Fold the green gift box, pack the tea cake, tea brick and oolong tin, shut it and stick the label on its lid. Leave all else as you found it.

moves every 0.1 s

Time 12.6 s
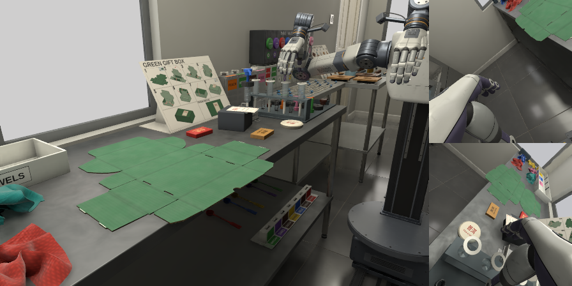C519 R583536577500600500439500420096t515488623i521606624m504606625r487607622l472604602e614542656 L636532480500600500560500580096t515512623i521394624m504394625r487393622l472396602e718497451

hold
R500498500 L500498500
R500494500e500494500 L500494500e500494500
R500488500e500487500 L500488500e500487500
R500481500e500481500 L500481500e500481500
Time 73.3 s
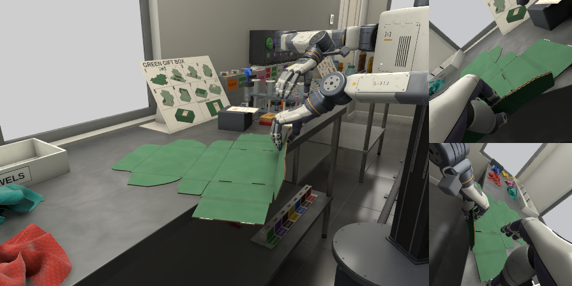C519 R567550503481597485424476440096t515487623i521606624m504606626r487606622l472605602e580508608 L549578463484599507592517464000t515462624i519449625m505449624r487452621l472451610e634524390

R504500484500496500500 L510500481500496500500 B502501480
R504499483500495500500 L511500480500495499500e516493490 B502501479
R504500483500495500500 L511500480500495499500 B501502478
R505500482500495500500 L512499479500495500500 B501502477
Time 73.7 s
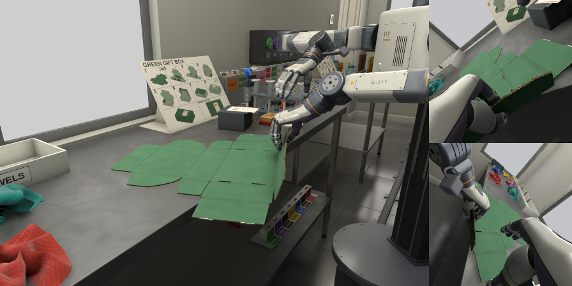C519 R567550503481597485424476439096t515487623i521606624m504606626r487606622l472605602e582508608 L549578463485599507592517464000t515461624i519449625m505449624r487452621l472451610e632522388

R505500482500495500500 L512500479500495500500 B501501476
R504500482499495500500 L511500479500495500500 B502501477
R504500483499495500500 L511500479500495500500 B502502477
R503500483500495500500 L511500479500495500500 B501502478
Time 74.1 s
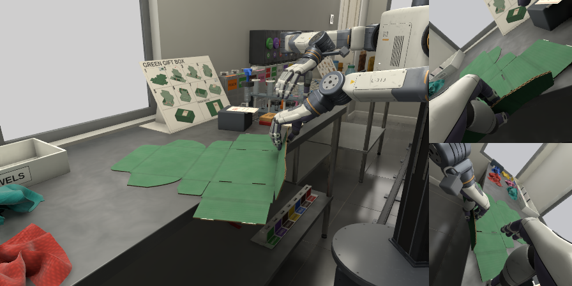C519 R567551503481597485424476440096t515487623i521606624m504606626r487606622l472605602e586509609 L548578463484599507592517463000t515461624i519449625m505449624r487452621l472451610e630521386

R504499482500495500500 L511500479500495500500 B501501478
R504499483500496500500 L511500481500495500500 B501501479
R503500486500496500500 L509500484500496499500 B501502480
R503501486500496500500e495497489 L509500484500496499500 B501502482
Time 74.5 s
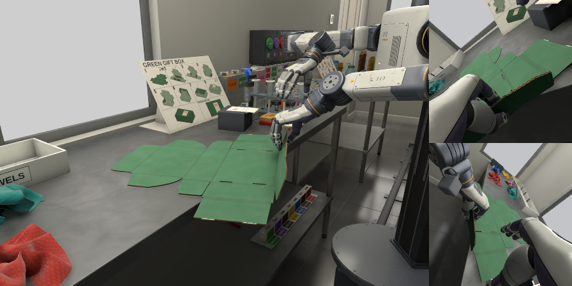C519 R567550503481597485424476440096t515487623i521606624m504606626r487606622l472605602e589509609 L549578463484599507592517464000t515461624i519449625m505449624r487452621l472451610e628519386

R503500487500496500500 L508500485500496500500 B501501484
R503500489500497500500 L507500486500497500500 B501501486
R502500491500498500500 L506499489500498500500 B500501488
R502500492500498500500 L505500491500498500500 B500501490
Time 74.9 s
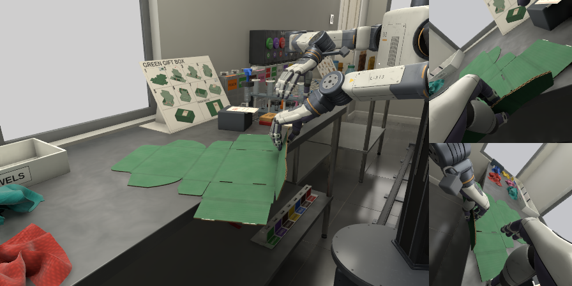C519 R567551503481597485424476440096t515487623i521606624m504606626r487606622l472605602e591508609 L549578463485599507592517463000t515461624i519448625m505449624r487452621l472451610e627517385

R502500494 L504500493500498500500 B501500493
R501500496500499500500 L502500495 B501500495
hold
hold
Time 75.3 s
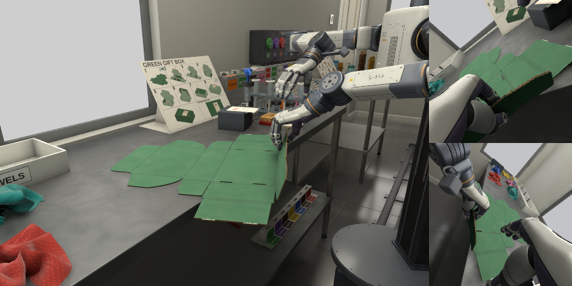C519 R567551503481597485424476440096t515487623i521606624m504606626r487606622l472605602e591508609 L549578463484599507592517463000t515461624i519448625m505449624r487452621l472451610e627516385

hold
Le501503500
Le503509500
Le505513500
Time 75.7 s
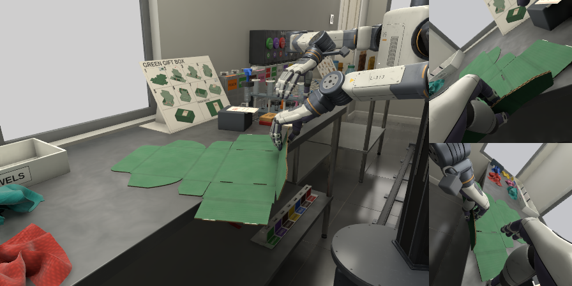C519 R567550503481597485424476440096t515487623i521606624m504606626r487606622l472605602e591508609 L549578463485599507592517464000t515461624i519448625m505449624r487452621l472451610e627518385

Le505515501
Le506514500
Le506516501
Le506517502
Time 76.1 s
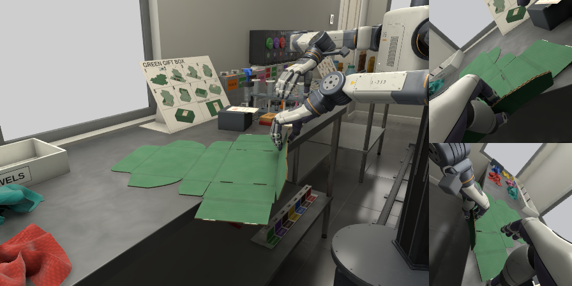C519 R567550503481597485424476440096t515487623i521606624m504606626r487606622l472605602e591508609 L549578463484599507592517464000t515461624i519448625m505450624r487452621l472451610e629524385

Le506519503
Le506520504
Le507522505
Lt501473488i500517493m500504498r501504498e508524506
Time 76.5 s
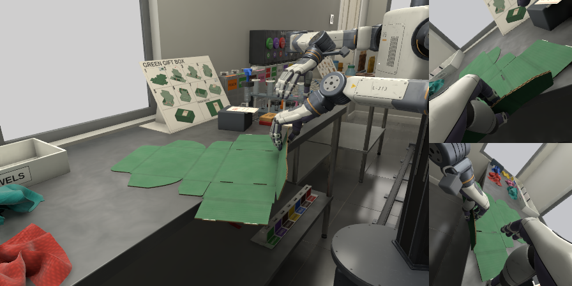C519 R567550503481597485424476440096t515487623i521606624m504606626r487606622l472605602e591508609 L549578463485599507592517463000t515461624i519448625m505450624r487452621l472451610e632532387

Le508527508
Le509530510
Le509533513
Le510535516
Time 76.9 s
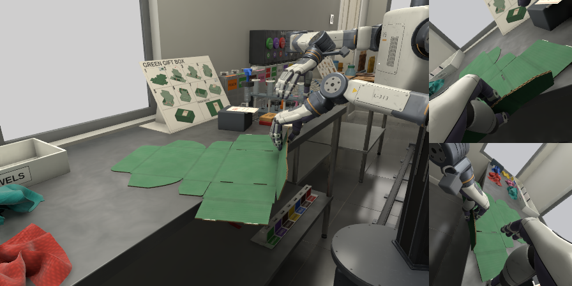C519 R567550503481597485424476440096t515487623i521606624m504606626r487606622l472605602e591508609 L549578463485599507592517464000t515462624i522448626m504450624r488452621l472451610e636544391

Le509537520
Le508534521
hold
hold
